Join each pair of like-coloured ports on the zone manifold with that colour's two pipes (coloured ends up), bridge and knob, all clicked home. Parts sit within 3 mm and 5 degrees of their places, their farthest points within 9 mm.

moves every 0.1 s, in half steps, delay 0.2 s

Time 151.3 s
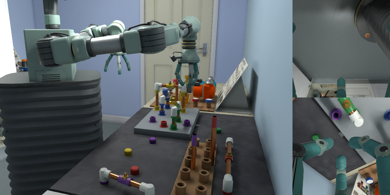C515 R542555528501600498488502599030t500477646i520511647m480511647e498505474 L454555633500600500521500402142t500582647i571459647m429459647e407502684

R541522352502462499500
R539526352500464500500
R539534354500464500500
R537542359500466500500
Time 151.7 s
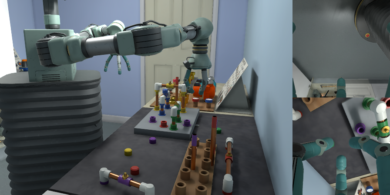C515 R549558505500600500468500595030t500477646i520511647m480511647e495505460 L454555633500600500521500402142t500582647i571459647m429459647e407502684

R534550377500470500500
R526554400500474500500
R517548432
R509538462499490498500
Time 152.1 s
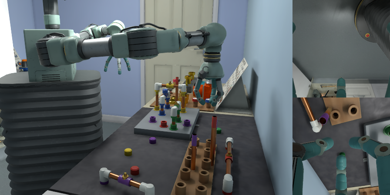C515 R555564484500600500451500587030t500477646i520511647m480511647e492508452 L454555632500600500521500402142t500582647i571459647m429459647e407502684

R503524482
hold
hold
R498498499500500500500
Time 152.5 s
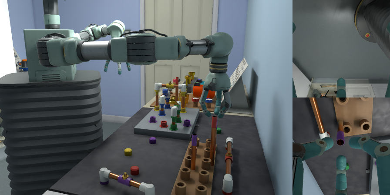C515 R558571475500600500445500583030t500477646i520511647m480511647e491512450 L454555632500600500521500402142t500582647i571459647m429459647e407502684

hold
hold
hold
R496510501
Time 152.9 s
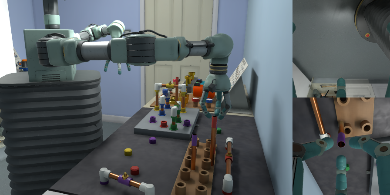C515 R558572475500600500445500583030t500477646i520511647m480511647e491512450 L454555632500600500521500402142t500582647i571459647m429459647e407502684

R496524499
R496536499
R498538499t500503500i496498500m503498500
R498530501t500511500i491495500m509495500
R498520501t500502499i495497498m504498498
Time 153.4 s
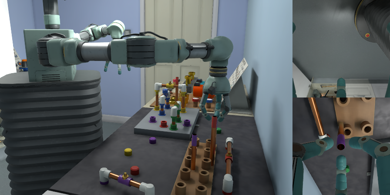C515 R558575475500600500445500583030t500477646i520511647m480511647e491514450 L454555632500600500521500402142t500582647i571459647m429459647e407502684

Rt500501501i497498500m502499500
R498502499t500502500i498499500m502499500
Rt500505499i495497498m505497498
Rt500503500i498499500m502499500
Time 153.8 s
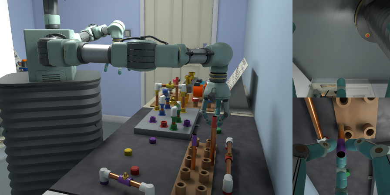C515 R558579475500600500445500583018t500482646i514508646m485509646e491516450 L454555632500600500521500402142t500582647i571459647m429459647e407502684

Rt500501499i498499499m502499499
Rt500505498i493496497m506497497
Rt500509496i488493493m511493494
Rt500509496i487493493m512493494
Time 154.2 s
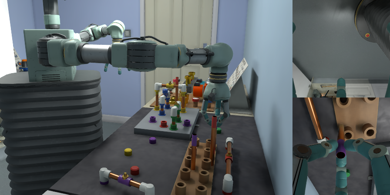C515 R558579475500600500445500583013t500485646i512507646m487508646e491516450 L454555632500600500521500402142t500582647i571459647m429459647e407502684

hold
Ri489494493m511494494
R496496501
hold
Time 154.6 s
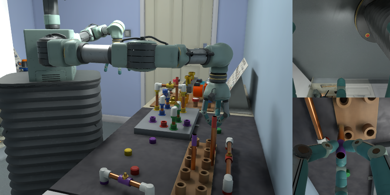C515 R558579475500600500445500583010t500487645i510506645m489506645e491516450 L454555632500600500521500402142t500582647i571459647m429459647e407502684

hold
hold
R498482501
R496464501
R495432506500498500500
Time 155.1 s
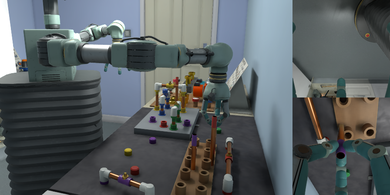C515 R558579475500600500445500583010t500487645i510506645m489506645e491516450 L454555632500600500521500402142t500582647i571459647m429459647e407502684

R492408515500494500500
R480406546500484500500
R469422583500472500500
R459448611500462500500
